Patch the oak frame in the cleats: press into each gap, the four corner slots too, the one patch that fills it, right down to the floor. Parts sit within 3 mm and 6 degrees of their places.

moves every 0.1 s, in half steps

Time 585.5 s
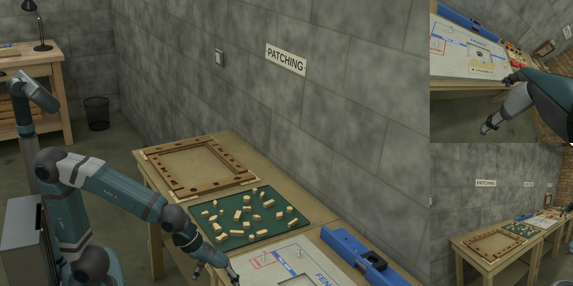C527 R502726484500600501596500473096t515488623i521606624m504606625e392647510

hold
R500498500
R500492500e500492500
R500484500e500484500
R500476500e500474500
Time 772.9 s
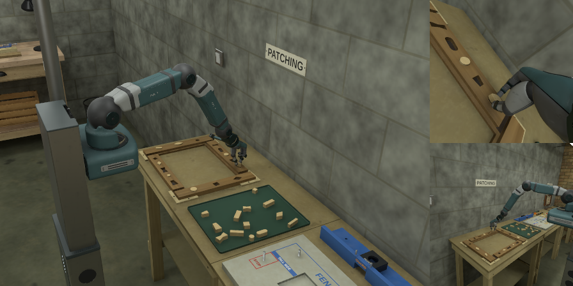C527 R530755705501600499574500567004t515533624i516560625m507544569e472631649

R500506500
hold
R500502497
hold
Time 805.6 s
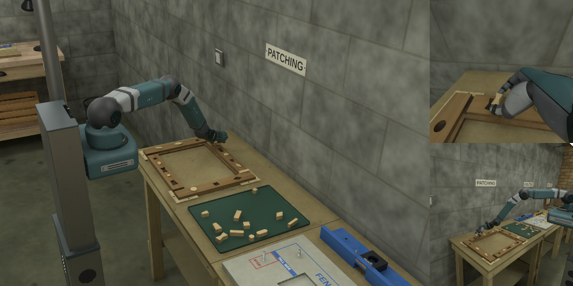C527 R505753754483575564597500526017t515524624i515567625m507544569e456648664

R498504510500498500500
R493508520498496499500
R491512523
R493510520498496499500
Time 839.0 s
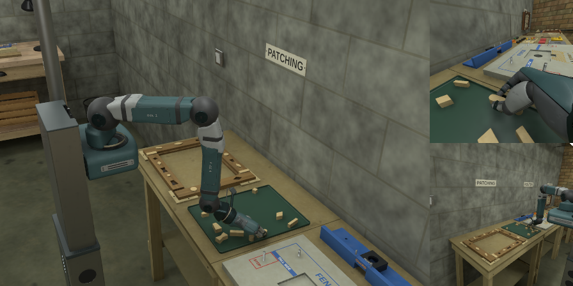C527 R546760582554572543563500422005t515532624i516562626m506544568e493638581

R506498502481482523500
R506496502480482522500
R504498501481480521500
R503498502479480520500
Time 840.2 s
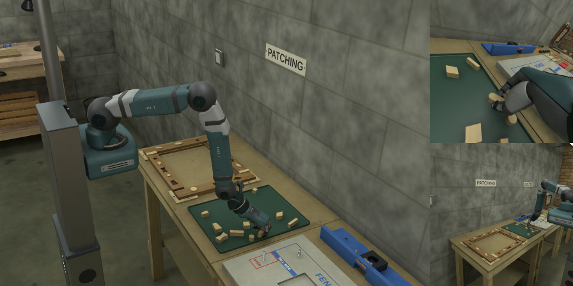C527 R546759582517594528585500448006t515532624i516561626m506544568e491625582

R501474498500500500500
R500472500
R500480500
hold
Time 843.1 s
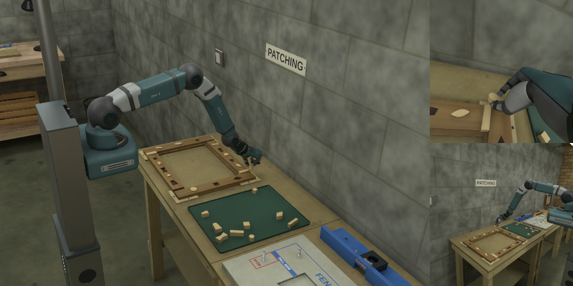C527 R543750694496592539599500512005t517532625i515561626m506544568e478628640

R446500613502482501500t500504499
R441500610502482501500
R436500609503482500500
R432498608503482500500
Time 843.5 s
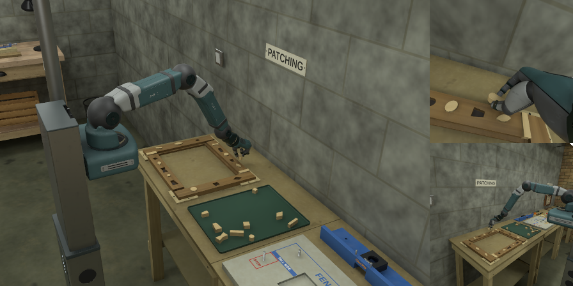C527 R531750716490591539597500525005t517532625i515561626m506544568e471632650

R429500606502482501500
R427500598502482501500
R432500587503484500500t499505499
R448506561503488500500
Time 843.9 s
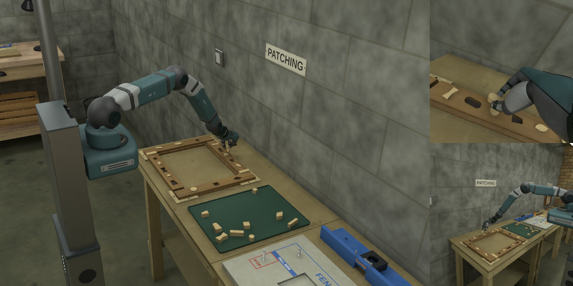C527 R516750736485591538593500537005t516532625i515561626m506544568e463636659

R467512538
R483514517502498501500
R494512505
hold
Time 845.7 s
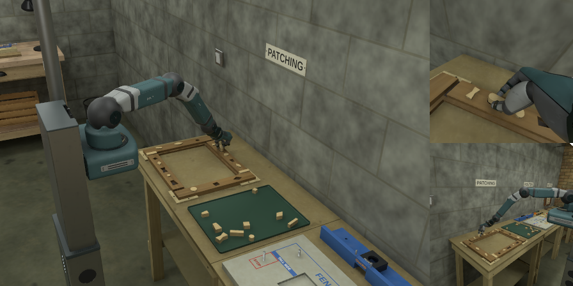C527 R510755745482590540592501540005t515532625i515561626m506544568e459644662

R500502500501500498500
hold
R501502498
R501502498
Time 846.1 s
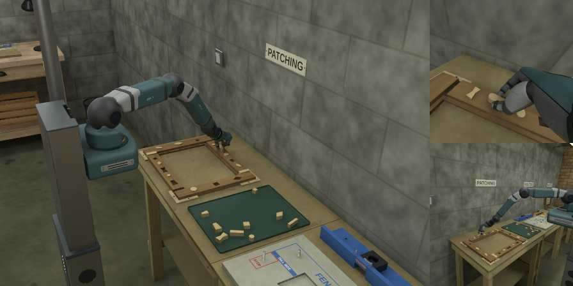C527 R510756745483590541592500540005t515532625i515561626m506544568e459645662

hold
R500502497
hold
R500502500
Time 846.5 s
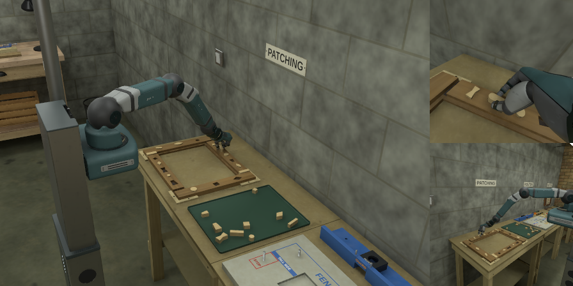C527 R510756745483590541592500540005t515532625i515561626m506544568e459645662

hold
hold
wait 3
R500502500
R500504500
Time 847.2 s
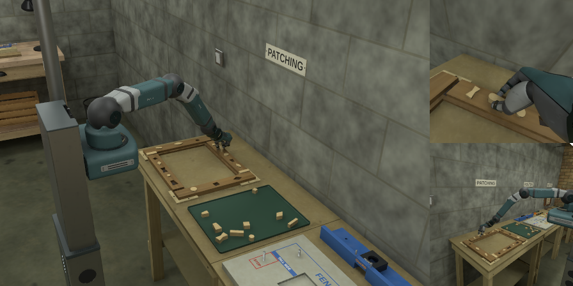C527 R510757745483590541592500540005t515532625i515561626m506544568e459645662

hold
R500502500
hold
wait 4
Rt500502499i501497499
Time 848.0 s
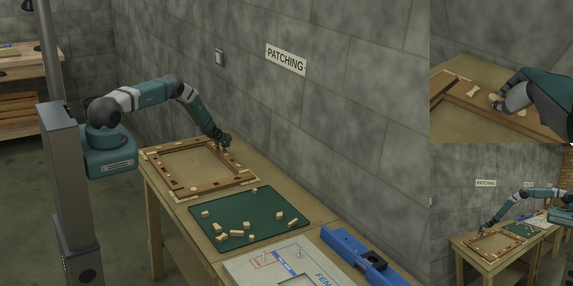C527 R510757745483590541592500540005t515532625i515561626m506544568e459646662

Rt501500500i500499500
Rt500498500i500502500
Rt500496500i499505500
Rt500491500i500509500m500500502
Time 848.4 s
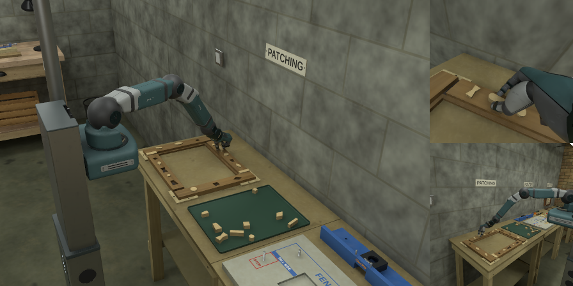C527 R510757745483590541592500540008t516530625i515562626m506544568e459646662

Rt500494500i500508500
Ri500504500m500500502
Ri500500499m500500502
Rm500500502
Rm500500502
Rm500500502
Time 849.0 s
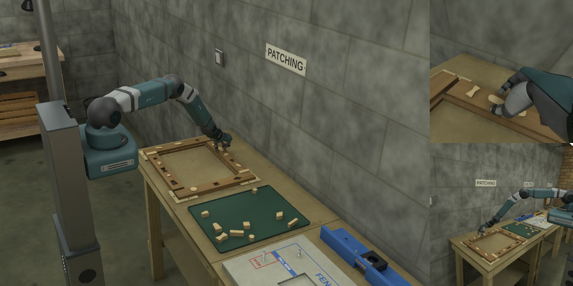C527 R510757745483590541592500540018t515524625i516569625m506544572e459646662

Rm500500502
R500498500
R500494500
R498488499
R497480498
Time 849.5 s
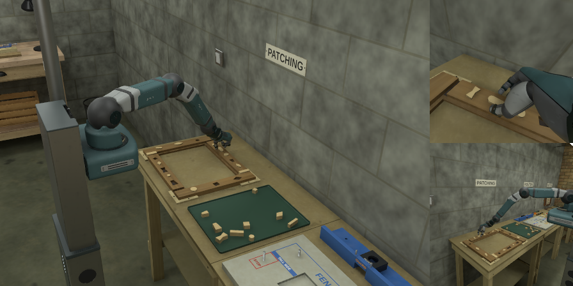C527 R510756745483590541592500540018t515524625i516569625m506543574e459645662

R486482492500498500500
R472490488
R470500487
R483508493499498502500
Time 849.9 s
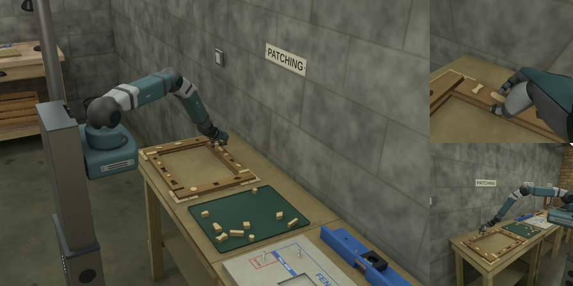C527 R505754743482590541591500541018t515524625i516569625m506543574e458639663

R494514498
R497516500
R500510500
R500504500
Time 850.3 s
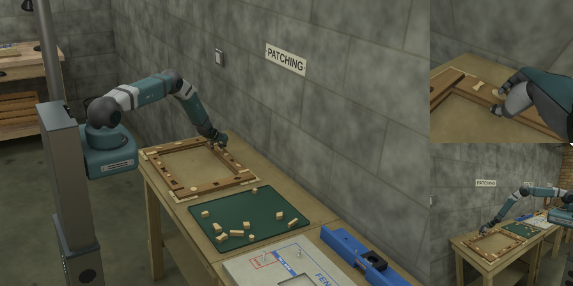C527 R505756743482590540591500541017t515524625i516569625m506543574e458641663

R500504500500500500500t500501500
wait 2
Ri499501501
hold
R500496497t500498500i499504501
R503480495
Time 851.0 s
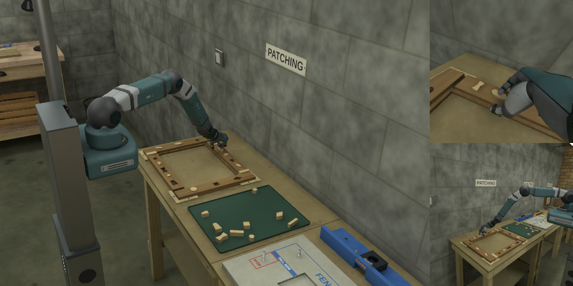C527 R505756743482590540591500541017t516524625i515569626m506543574e458641663

R515468481498502499500
R531466458494504498500i500500499
R548476434492504497500
R564488415489506495500
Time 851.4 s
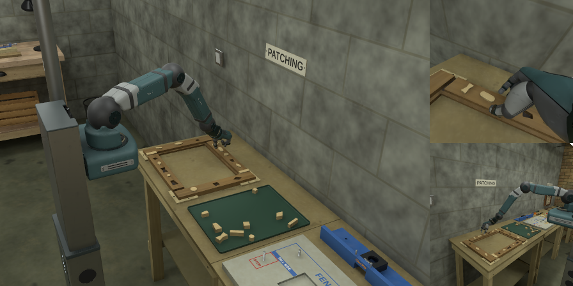C527 R511750735484591538592500539020t515523625i515571625m506544574e461633660

R569498402488508496500
R566500395488508496500
R563498393488508496500
R558500392488506496500
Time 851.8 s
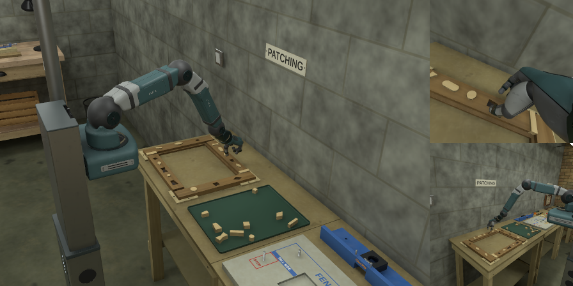C527 R524750714489594531594500534020t515523625i515571625m506544574e469628651

R554500391489506495500
R548500389489506495500
R543498389490506498500
R539498388490506498500
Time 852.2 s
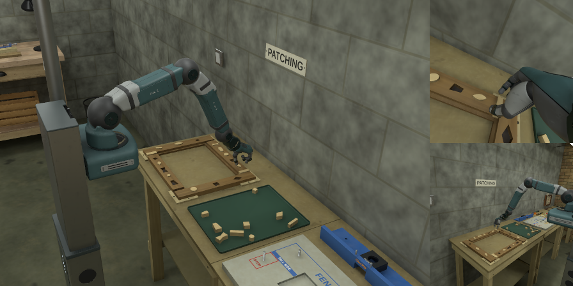C527 R533750695493597525595499531020t515523625i515571625m506544574e476624642

R533500389490506498500
R529500389490506498500
R524500388490506498500
R521500390490506498500
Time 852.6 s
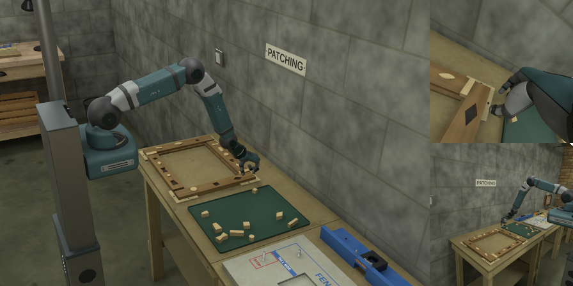C527 R540750672495598518597500526020t515523625i515571625m506544574e481620631

R516500389490506498500
R511500390488506499500
R505500391490506498500
R502500392490506498500
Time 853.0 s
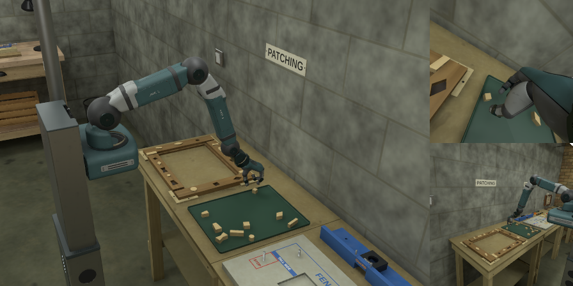C527 R543750647498599510598500521020t515523625i515571625m506544574e484617621

R497500393490506498500
R494500396488506499500
R489500397488506499500
R486500398490506500500
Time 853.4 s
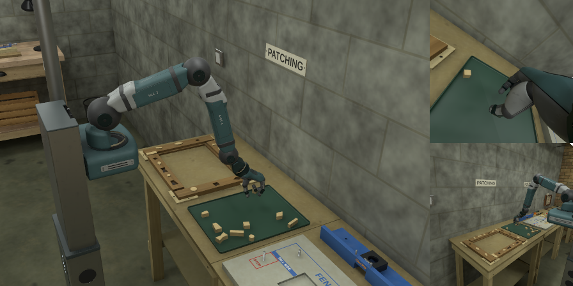C527 R541750626500600503599500517020t515523625i515571625m506544574e486614610

R480500399491506499500
R478502402490506498500
R475504407490506498500
R473504413490506500500
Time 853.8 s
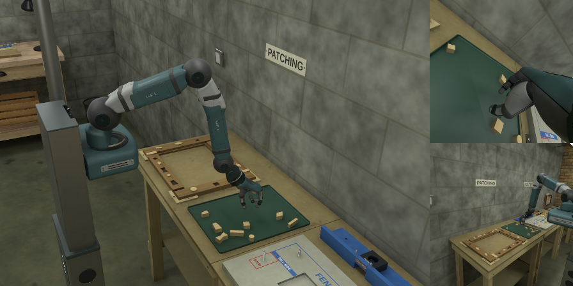C527 R537750606501600496599499513020t515523625i515571625m506544574e487612599

R475502427492504501500
R481502447493502500500
R489500470
R495500487
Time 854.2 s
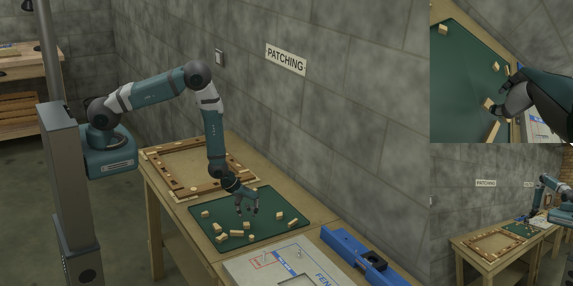C527 R533750595501600492599500511020t515523625i515571625m506544574e487611593

hold
hold
hold
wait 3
R500506500
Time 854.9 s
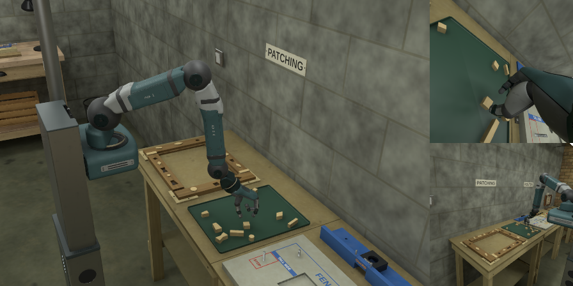C527 R533750595501600491599500511020t515523625i515571625m506544574e487611593

R500512500
R500522500
R500528500
R498532499
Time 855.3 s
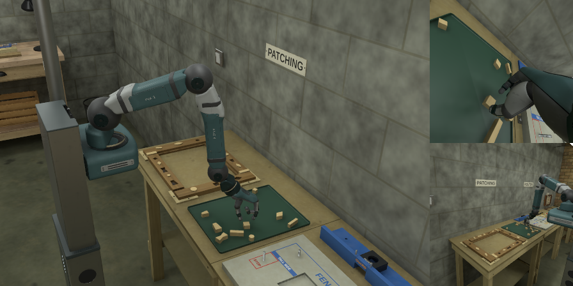C527 R533754595501600491599500511020t515523625i515571625m506544574e488615593

R498532499
R500526500
R500516500
hold
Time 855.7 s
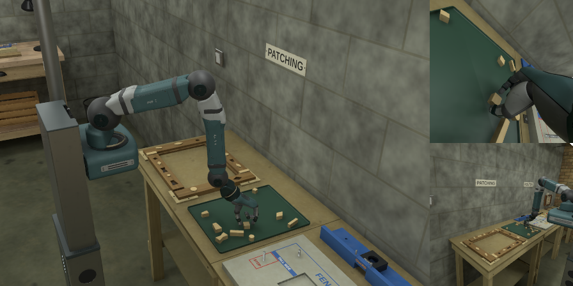C527 R533759595501600491599500511020t515523625i515571625m506544574e490620593

R500502500
hold
hold
Rt500506500i500496501
hold
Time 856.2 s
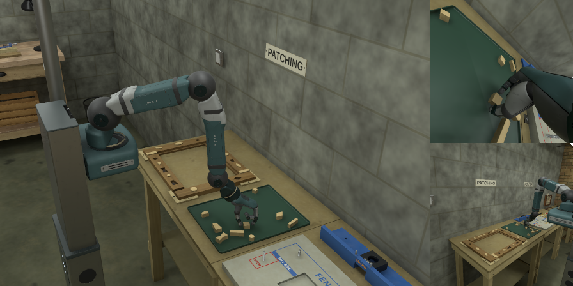C527 R533760595501600491599500511018t515524625i515571625m506544574e490620593

Rt500506500i500495500
Rt499505500i500493500
Rt499505500i500493500
Rt500501499i500498499
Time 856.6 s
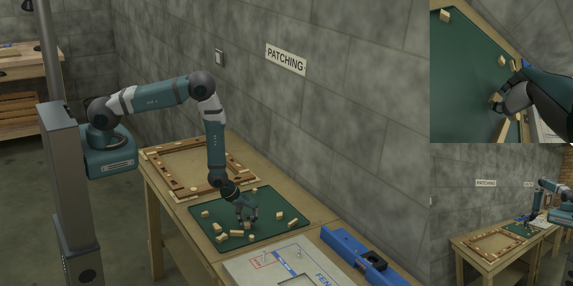C527 R533760595501600491599500511010t515529625i515565626m506544574e490620593

Rt501504498i501496498m500500499
Rm500500497
Rt501506499i501495499
Rm500500497
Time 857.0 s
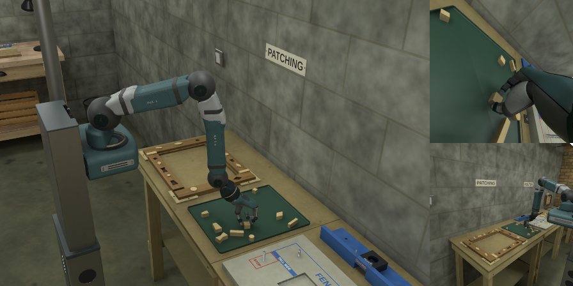C527 R533760595501600491599500511010t515529624i516565625m506544572e490620593

hold
Rm500500497
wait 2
R500500500503506500500
R500502497507512500500
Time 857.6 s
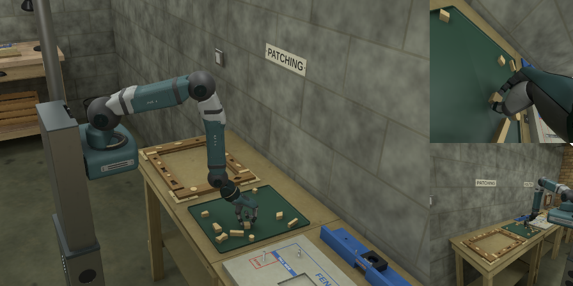C527 R533760595501600491599500511009t515530624i516565626m507544568e490620593

R500502497514520500500
R501500496519526501500
R501500496520530499500
R499500494521530498500
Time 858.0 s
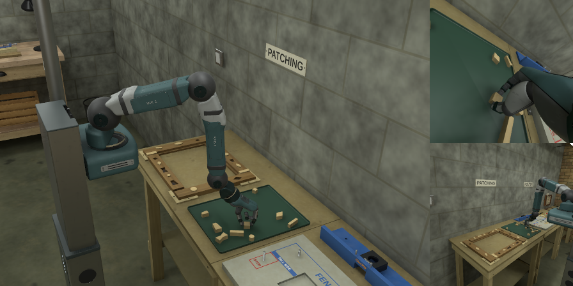C527 R533760594500600504600500492009t515530624i516565626m507544568e490620591

R498502496517524497500
R500500497511516498500
R500494500
R500484500
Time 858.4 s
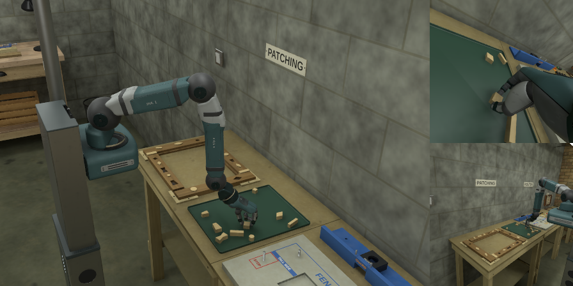C527 R533760594503599512598500480009t515530624i516565626m507544568e490621590

R500476500500500500500
R500470500
R500480500
R500492500
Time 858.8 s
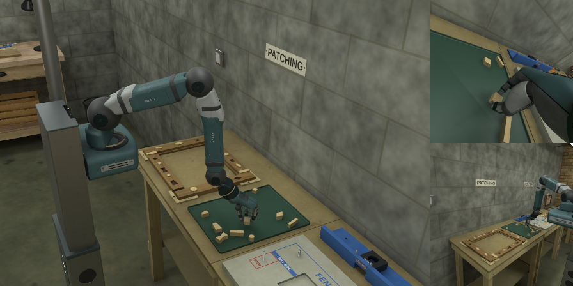C527 R533755594503599512598500480009t515530624i516565626m507544568e489616591

hold
hold
R500484514500496500500
R496472534499490502500
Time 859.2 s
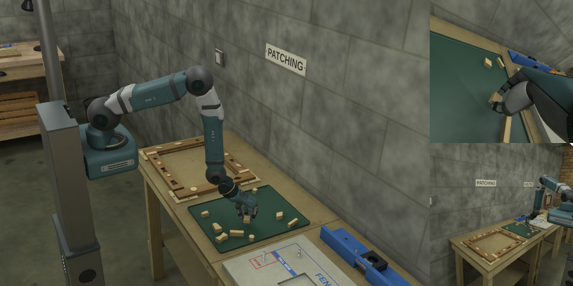C527 R533753596502599512598500482009t515530624i516565626m507544568e488615591

R492472568497482500500
R488484594497474500500
R481492611496468499500
R474498618496466499500
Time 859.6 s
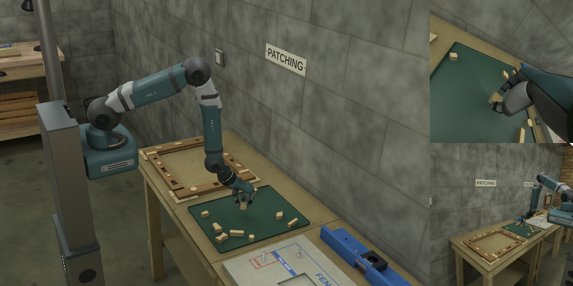C527 R529750615500600510600500501009t515530624i516565626m507544568e486611602

R465498620496466499500
R460500621497466500500
R454500619496464499500
R449500615496464499500
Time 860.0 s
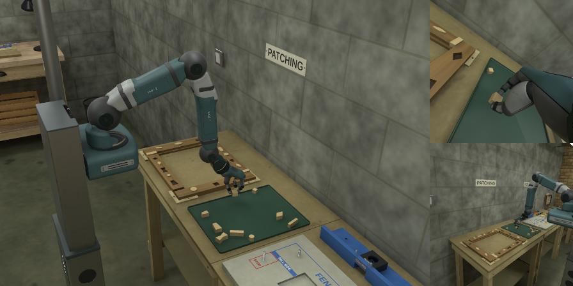C527 R521750638499600506597500526009t515530624i516565626m507544568e483610617

R442500611496466499500
R438500606498466499500
R439500599498468499500
R443500585498472499500
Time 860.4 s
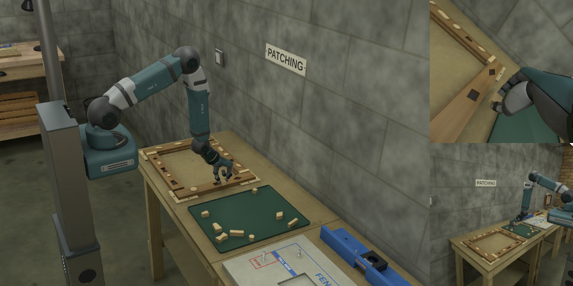C527 R511750656499600503589500545009t515530624i516565626m507544568e476610632

R457506558498480499500
R473512535500488500500
R486514517
R495512507
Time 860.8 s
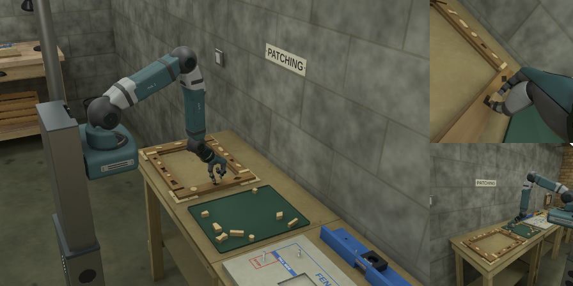C527 R504752664499600502584500554009t515530624i516565626m507544568e473612638

R499508502
hold
hold
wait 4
R498504503499498502500
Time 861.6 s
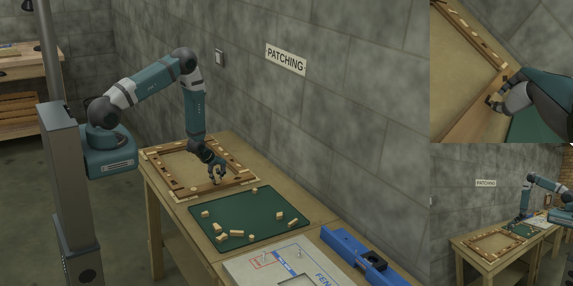C527 R504753664499600502584500554009t515530624i516565626m507544568e474613638

R495508507
R497512505
R498512503500498500500
R502510501t502505499i500494499
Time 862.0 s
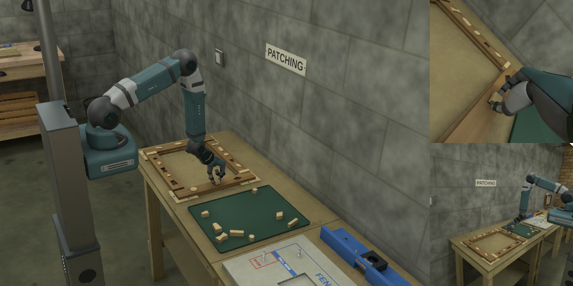C527 R504755665498600502584501555009t516530624i516565626m507544568e474615639

R502508501
R500504500
R498502499
hold
